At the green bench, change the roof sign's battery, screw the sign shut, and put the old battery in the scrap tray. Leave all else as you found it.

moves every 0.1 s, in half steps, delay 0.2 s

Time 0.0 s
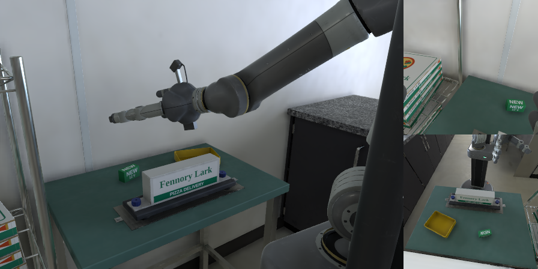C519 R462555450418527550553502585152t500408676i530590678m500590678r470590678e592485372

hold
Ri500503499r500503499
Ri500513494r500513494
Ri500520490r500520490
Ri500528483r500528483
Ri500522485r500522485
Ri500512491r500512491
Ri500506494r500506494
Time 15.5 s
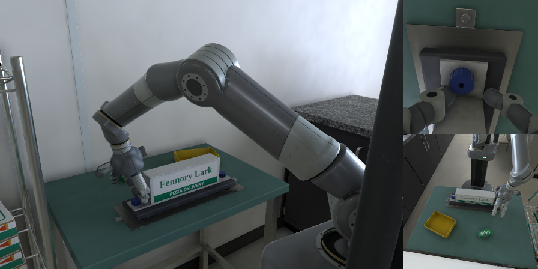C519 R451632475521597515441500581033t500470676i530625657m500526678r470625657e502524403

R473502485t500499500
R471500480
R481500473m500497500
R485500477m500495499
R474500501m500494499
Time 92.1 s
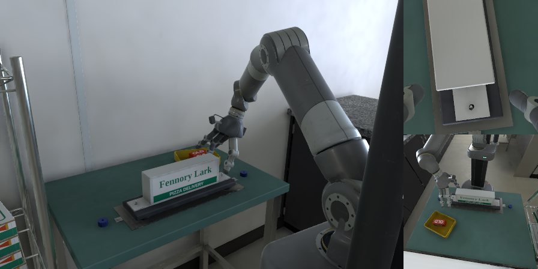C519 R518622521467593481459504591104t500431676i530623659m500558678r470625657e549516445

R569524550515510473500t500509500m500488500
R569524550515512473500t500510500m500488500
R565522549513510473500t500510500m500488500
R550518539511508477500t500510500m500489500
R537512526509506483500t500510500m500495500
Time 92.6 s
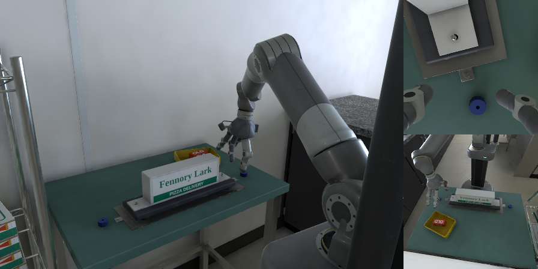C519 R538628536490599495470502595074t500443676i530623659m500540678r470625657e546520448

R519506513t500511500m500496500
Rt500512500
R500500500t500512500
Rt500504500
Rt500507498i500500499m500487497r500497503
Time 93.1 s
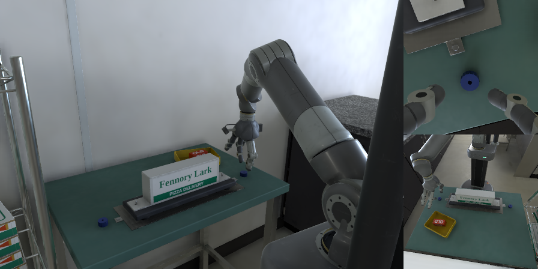C519 R544631541500600500473500596050t500458676i530623659m500531678r470625657e543524450

Rt500504499i500502498m500499500r500500501
R500508500t500509498i500501499m500490497r500498501
R500520500t500503500i500503497m500506501r500501499
R500532500t500502501i500505496m500505501r500502498e488514507
R500538500t500500501r500503497e488518509
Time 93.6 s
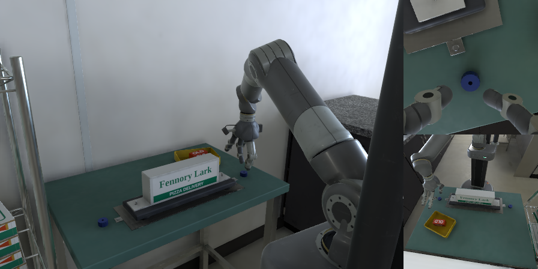C519 R544632541500600500473500596034t500467675i530621660m500524676r470622660e543524450

R500536498i500504496r500504496
R500528498i500501499
R500518498t500508500m500496500r500504497
Rt500510500m500491500
Rt500507498i500497502m500489497r500502498
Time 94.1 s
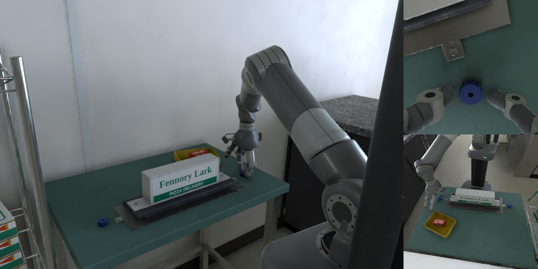C519 R544640541500600500473500596039t500467676i530625657m500530678r470621660e542528452

Rt500502500i500499500m500498500r500501499
Rt500504499m500495499
Rt500516495i500497503m500478492r500495504
Rt500527489i500496504m500462481r500493506
Rt500529486i500492506m500459477r500493506
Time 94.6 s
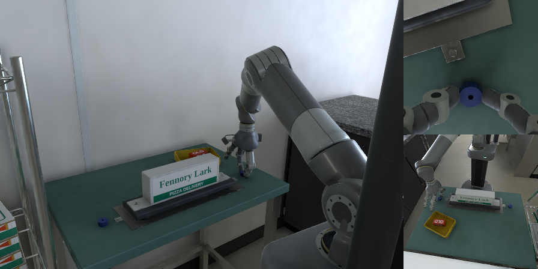C519 R544641541500600500473500596024t500475675i530623658m500522677r470624658e542528452

Rt500527488i500492506m500460479r500492506
R498490498t500524490i500492506m500464482r500492506
R494472496500498500500t500522491i500492505m500465483r500492506
R479456485500492500500i500492505m500466484r500492505
R458452468500482498500t500521491i500492505r500492505
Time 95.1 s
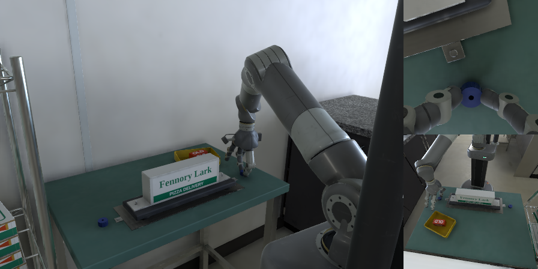C519 R544639541500600500473500596020t500478675i530613666m500521677r470612667e542528452

R444452457500476498500i500492505m500467485
R439452453500476500500t500521492i500492504r500494503
R441450455498476500500i500491504
R442450457498476500500
R446458461500478500500t500520492i500496503m500468485r500496502
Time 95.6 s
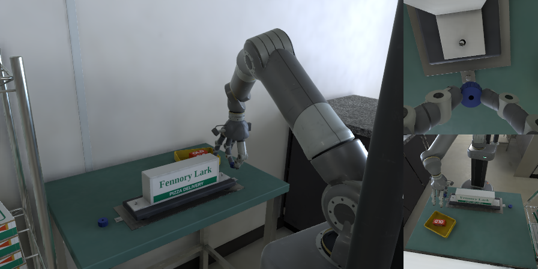C519 R531626531500600501456499590020t500478675i530600673m500521677r470602673e539517442

R458466468498482500500t500519492m500469486r500496502
R475478479498490500500m500470487r500496502
R490492493t500519493r500497501
hold
hold
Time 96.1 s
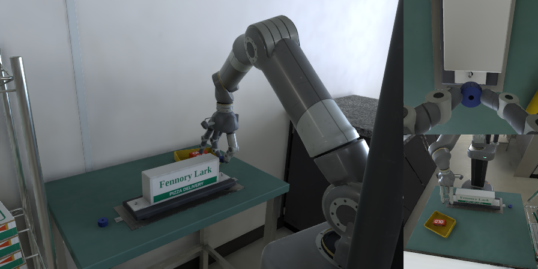C519 R521617522500600500442500582020t500478675i530595676m500521677r470597676e538510433

hold
R500516500t500518493i500500499m500472488r500499500
R500534500t500517493
R500548500500498500500m500473488
R502550498
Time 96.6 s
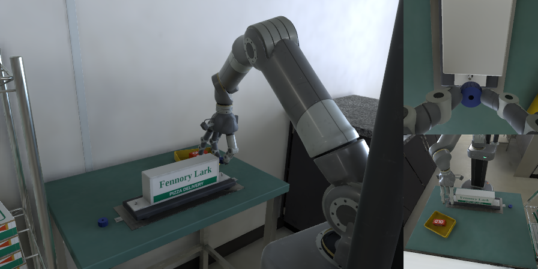C519 R520619522500600500442500582020t500478675i530595676m500521677r470594676e538511433

R502540498
R502528500
R500522500
R500518500
hold
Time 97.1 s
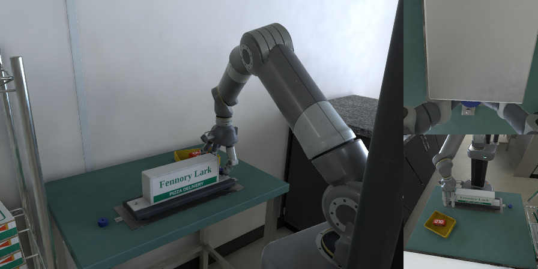C519 R521630522500600500442500581020t500478675i530595676m500521677r470594676e536514437

R498502500
Rt500519492i500499501m500471487
hold
Rt500515495m500477491
Rt500505499i500500499m500492498
Rt500499500m500501500
Rt500498500i500501499m500502500
R500502500498500502500t500498500m500503500
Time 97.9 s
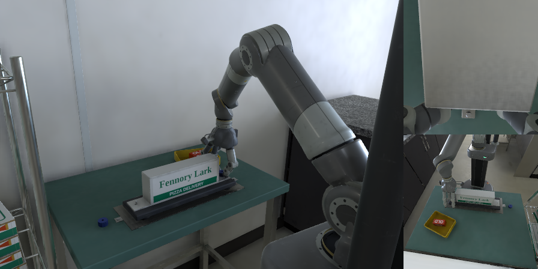C519 R521632522500600500442500581021t500477675i530594677m500521677r470594676e536515437

R502502502491500511500e513508517
R504502504483500521500t500498500i500502499r500502499
R506500506481500527500
R506498502482500529500
R495498480489502519500i500510495r500512494
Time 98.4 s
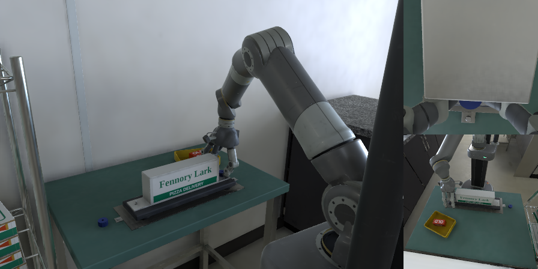C519 R521632522492599493442501581027t500474676i530595675m500524677r470594676e539517441

R488500467t500499500i500518490m500501500r500520489
R493498480i500515491r500519489
R512498507i500511493m500499500
R525502521i500509494r500508494
R529502518i500506496
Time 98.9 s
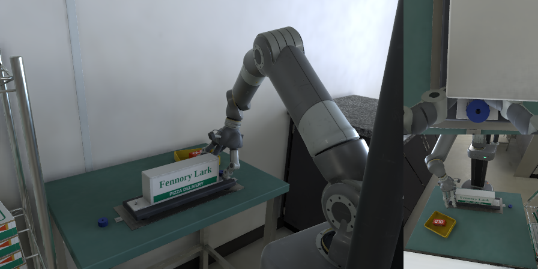C519 R519632518479597486442500582030t500472676i530611667m500526677r470612667e545516444

R531500510i500505497
R528500508m500495499
R507500526m500494499
R484500541m500494499
R475502523i500501499m500499500r500502498
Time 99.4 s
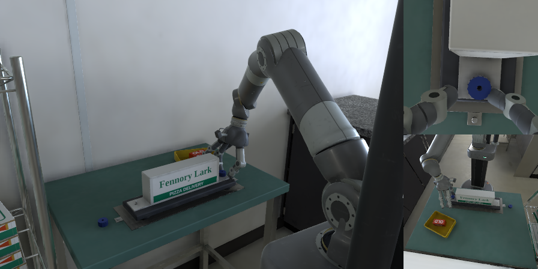C519 R526632523479597485442500582034t500472676i530621660m500530679r470620661e548517446

R477500491i500502498m500501500r500503497
R475496475i500503497r500503497
R465500476i500504496
R461500488
R470500494t500504499i500505496
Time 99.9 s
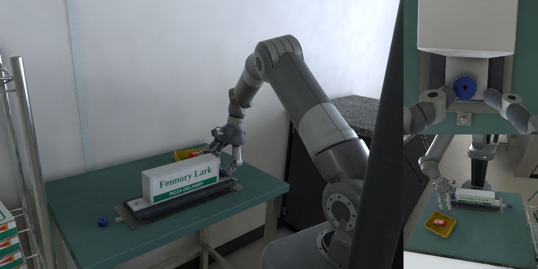C519 R522632525479597485442500582033t500469676i530620661m500526678r470622659e546520448

R497500478t500505499
R522500463t500505499e505472476
R529496478t500502500i500501499r500501500e507484488
R522498507t500499500e506502506
R521502521t500499500
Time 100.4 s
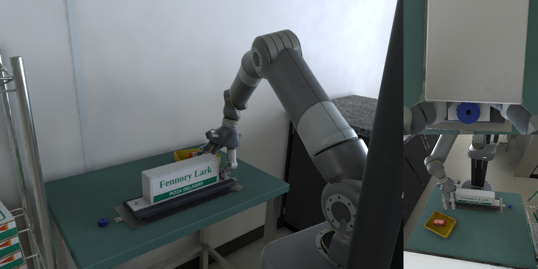C519 R518632519479597485442500582031t500472676i530624657m500526678r470623658e544517444

R529502518
R533500510
R526500507
R505500524m500495499
R482500541m500494499
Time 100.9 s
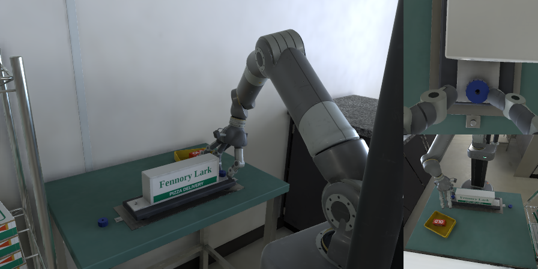C519 R525632522479597485442500582035t500471676i530624658m500530679r470624657e547517446

R475502523m500498500
R477502491r500500499
R475496475m500501500
R467498478r500501499
R463500488r500503497
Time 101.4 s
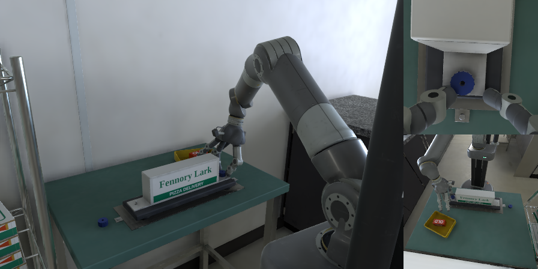C519 R523632527480597485442500582032t500470676i530624658m500525678r470624658e546521449

R470500494t500505499r500503497
R495500478r500505496
R522500463t500506499
R529498478t500502500i500501499r500505496
R524498507t500499500
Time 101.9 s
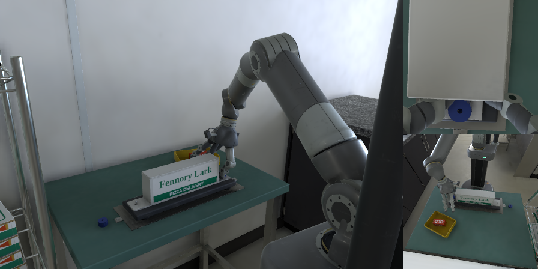C519 R516632522479597485442500582032t500470676i530624658m500526678r470620661e544519446

R521502521t500499500
R529500518
R531500510
R528500506
R507500524m500495499
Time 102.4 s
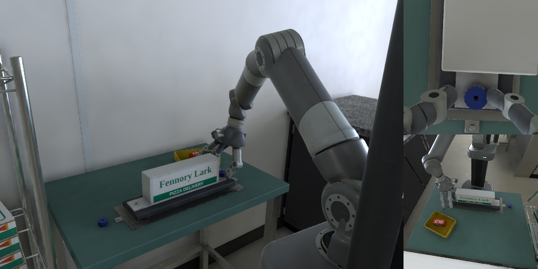C519 R523632522479597485442500581035t500472676i530625657m500530679r470625657e547517446

R484500541m500494499
R473502523m500498500
R476502493e484502495
R475498475m500501500e483490485
R467498478t500501500e485490485
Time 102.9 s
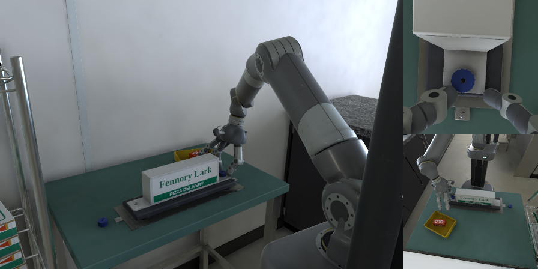C519 R523632528479597485442500582031t500471676i530625657m500525678r470625657e547521450

R463498488e485496491
R468500492t500505499
R495500478
R522500463t500506499
R529498478t500502500
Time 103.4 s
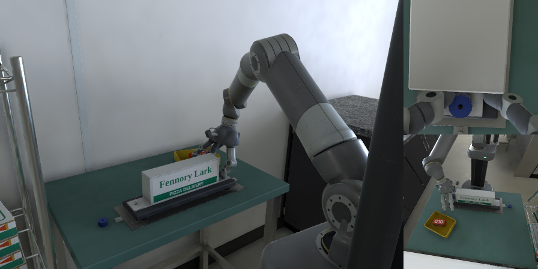C519 R516632523479597485442500582035t500468677i530625657m500526678r470625657e543520446

R522498507t500499500
R521502521t500499500
R529502518
R533500510
R526500507
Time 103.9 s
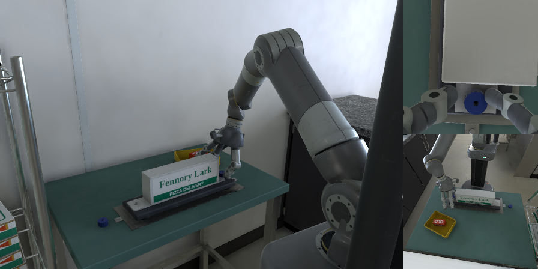C519 R521632521479597485442500581033t500472676i530625657m500528678r470625657e546517445

R505500524m500495499
R484500541m500494499
R475502523m500498500
R475500491
R475496475m500501500
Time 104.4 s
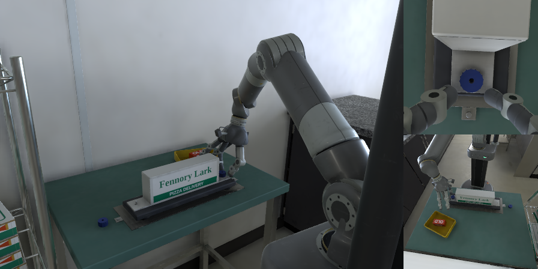C519 R524632527479597485442500582031t500472676i530625657m500526678r470625657e547521449

R467498478500500502500
R463500488
R470500494t500504499
R495500478t500505499
R522500463t500505499
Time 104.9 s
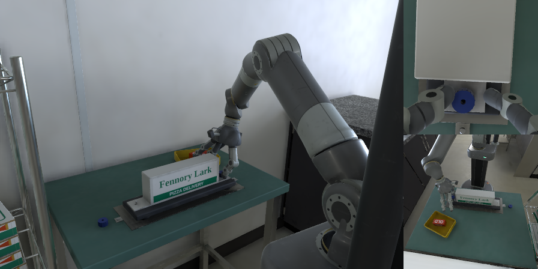C519 R518632523479597485442500581035t500468677i530625657m500526678r470625657e545520447

R529496478t500502500
R524498507e502502504
R521502521t500499500
R527502519
R533500510
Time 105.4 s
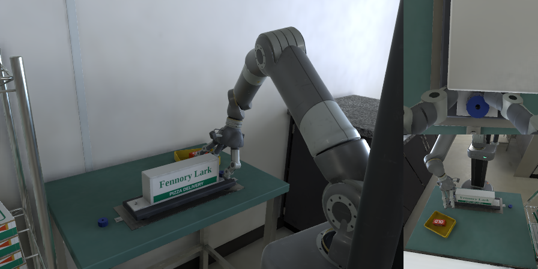C519 R520631519478597485442499581031t500472676i530625657m500527678r470625657e546516444

R530500502
R518500499m500494499
Rm500493499
Rm500492498
Rm500492498
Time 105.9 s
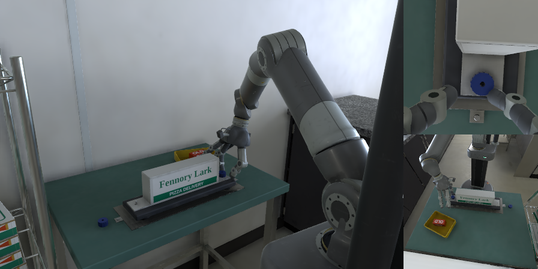C519 R527632522478597485442500582036t500471676i530625657m500531679r470625657e548517446

Rm500492498
Rm500491498
hold
R493500510m500491498
R480500535m500491498
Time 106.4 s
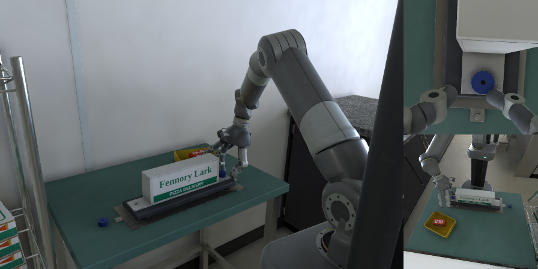C519 R527632522479597485442500582035t500471676i530625657m500529679r470625657e548517446

R474502535m500493498
R476502505m500502500
R477498481m500505501
R469498474m500506501
R465500482m500504501
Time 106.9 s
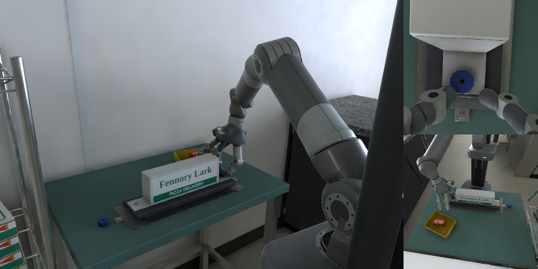C519 R523632527479597485442501582027t500471676i530625657m500521677r470625657e546522449

R464500492t500504500
R479500487t500505499
R508500468500500500500
R528498468
R528498492t500501500
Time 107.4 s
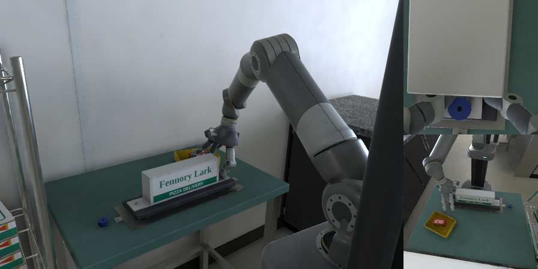C519 R516632522479597485442500581034t500469676i530625657m500526678r470625657e544519446

R523500517t500499500
R525502523
R533500516
R532500506
R519500515m500495499
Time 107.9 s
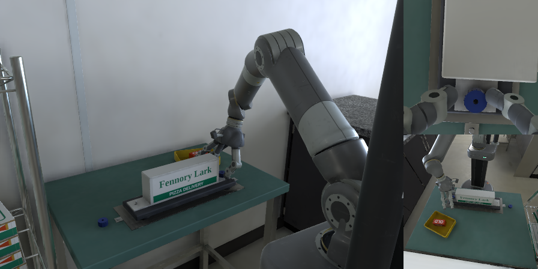C519 R522632521479597485442500581034t500472676i530625657m500529679r470625657e546517446

R496500538
R478502535m500495499
R474502505m500499500
R477498481
R471496476m500501500
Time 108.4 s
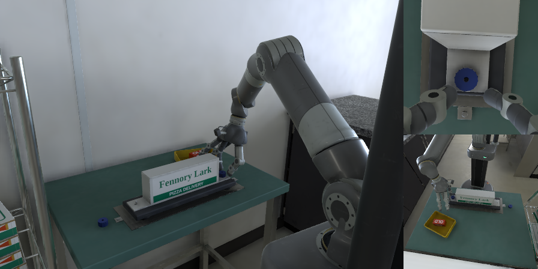C519 R524632528479597485442500581031t500471676i530625657m500526678r470625657e547522450

R465500476t500497500m500504500e479490483
R463502478t500498500
R485502487500492500500t500501500m500502500
R522500501500476500500t500501500
R532500508500466500500
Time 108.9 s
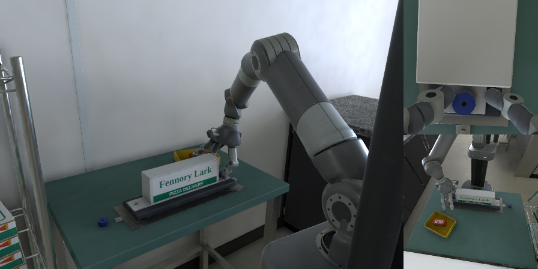C519 R517632522479597485442500581037t500468676i530625657m500528678r470625657e543519446

R518500507500462500500t500501500
R502502500500462500500
R498500500500462500500
R498500500500472500500t500505500m500495500
R500500500500488500500
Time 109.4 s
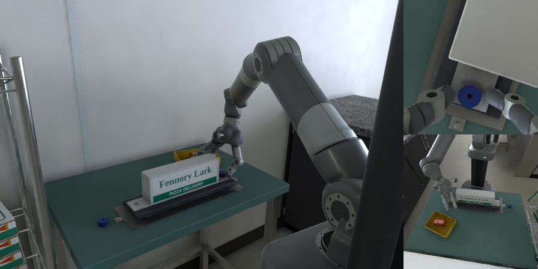C519 R521632523485597480420500560037t500469676i530625657m500529678r470625657e546522449

R500500500t500505500m500495500
R500500500t500505500m500495500
Rt500504499i500499501m500495499r500499501
Rt500513495i500495505m500481492r500496504
R500500500500508500500t500523490i500493506m500466483r500493506
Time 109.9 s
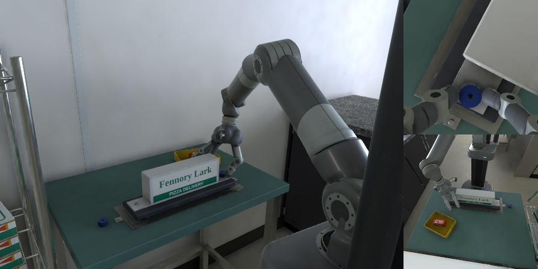C519 R521632523487597478413500549026t500474676i530625657m500523678r470625657e546523451

R500500500500524500500t500526489i500493506m500463481r500491507
R500498500500536500500t500526489i500492506r500490507
R502498500500540500500i500492506m500463482r500493505
R502498500500538500500i500492506m500464482
R502498500500540500500t500525489i500492505r500501499
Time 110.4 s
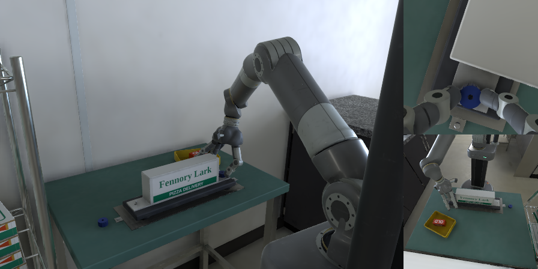C519 R521632523483597480424500565021t500476675i530616665m500521677r470609669e546522449

R502498500500540500500t500524490i500492505m500465483r500502499
R502498500500540500500
R502498500500540500500i500493504
R502498498500540500500m500466483e487486481
R502498498500540500500t500523490i500495502
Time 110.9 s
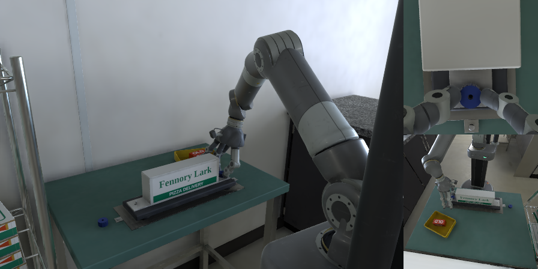C519 R521632523477597487453500588022t500476675i530605672m500521677r470606672e546518446

R500498498500540500500t500523491i500497501m500466484
R502498498500532500500i500497501
R504498500500516500500t500521492i500496502
R504500502500506500500
Rt500518492i500497501m500468485
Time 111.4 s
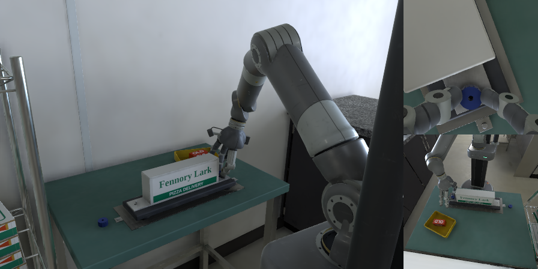C519 R521632522474597495482500598021t500478675i530598675m500522678r470607671e543515441

Rt500518493m500470486
Rt500509497m500484494r500501500
Rt500501500i500502500m500499500
Rt500499500m500501500
Rt500498500i500501500m500502500
R500500500500492500500t500497500m500503500r500499501
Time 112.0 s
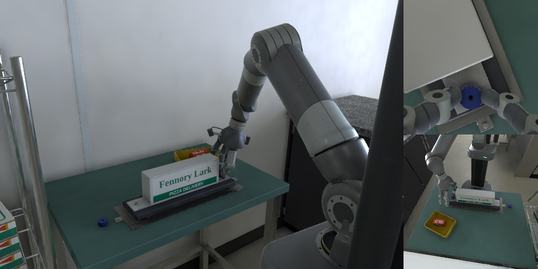C519 R521632522474597495483500599023t500476675i530596676m500523678r470607671e543514441

R500500500500474500500t500495500i500508496m500505500r500504497
R500500502500464500500t500494500i500516491m500504500r500511492
R500502502500462500500t500496500i500517490r500507494
R498500500500462500500i500514491r500515488
R498500502500460500500i500512491r500511491
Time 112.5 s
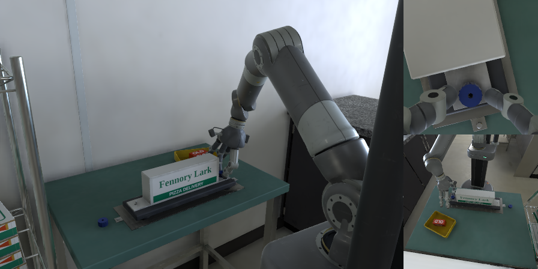C519 R521632523476597491465500594034t500470675i530607671m500528678r470611668e544516443

R498500502500460500500i500509492r500511491
R498500500500462500500i500507494r500508493
R498500500500472500500t500504501i500505495m500495500r500504496
R500500500500488500500r500502498
Rt500504500m500495500
